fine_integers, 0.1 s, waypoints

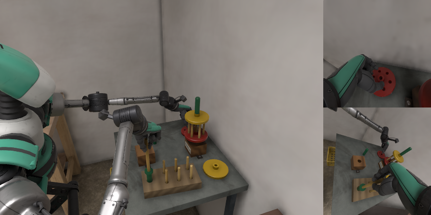R 451 -99 211, 1 0 -100, 72 70 1, 4, tips 15 36 124, 24 54 126, 6 56 125, -10 40 64, -21 39 58. L 789 162 62, 21 -37 -91, -87 -50 0, 26, tips 15 -18 124, 15 -75 125, 6 -44 74, -10 -41 66, -21 -39 60. Base. Camera 296 -659 687, 32 81 -48, 92 -39 -4
45122,-9874,21080,12188,28897,111,370,1521,3630,12408,2378,5410,12592,612,5590,12542,-985,4011,6365,-2131,3913,5750,78875,16159,6194,24842,-14397,5494,2591,1534,-1838,12439,1511,-7490,12494,615,-4367,7414,-962,-4068,6614,-2069,-3879,5975,0,0,0

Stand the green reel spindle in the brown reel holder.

45029,-9813,21540,12165,28842,5,65,1621,4230,12209,2324,5199,12453,607,5337,12416,-985,4011,6065,-2013,3911,5554,78874,16132,6260,24841,-14399,5495,2642,1530,-1842,12438,1541,-7500,12566,610,-4372,7359,-973,-3979,6599,-2124,-3878,5979,50,-53,-3
